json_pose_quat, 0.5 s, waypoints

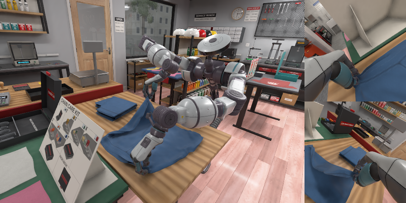R 703 -141 174, 6 3 -100, 38 -93 0, 0, tips 23 62 150, 30 82 154, 7 55 152. L 1079 193 37, -9 0 -100, -100 1 9, 0, tips 22 -45 154, 32 -63 155, 5 -58 154. Base. Camera 1432 557 572, -67 -63 -39, -69 72 5
{"right": {"position": [0.703, -0.141, 0.174], "rotation": [0.008, -0.981, -0.193, -0.030], "gripper": 0.000, "thumb": [0.023, 0.062, 0.150], "index": [0.030, 0.082, 0.154], "middle": [0.007, 0.055, 0.152]}, "left": {"position": [1.079, 0.193, 0.037], "rotation": [0.030, 0.703, -0.710, -0.032], "gripper": 0.000, "thumb": [0.022, -0.045, 0.154], "index": [0.032, -0.063, 0.155], "middle": [0.005, -0.058, 0.154]}, "base": [0.000, 0.000, 0.000]}

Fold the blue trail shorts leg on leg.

{"right": {"position": [0.693, -0.195, 0.131], "rotation": [-0.026, -0.985, -0.169, -0.014], "thumb": [0.025, 0.081, 0.141], "index": [0.030, 0.068, 0.149], "middle": [0.007, 0.051, 0.149]}, "left": {"position": [1.080, 0.193, 0.037], "thumb": [0.025, -0.077, 0.141], "index": [0.028, -0.043, 0.146], "middle": [0.007, -0.051, 0.150]}}
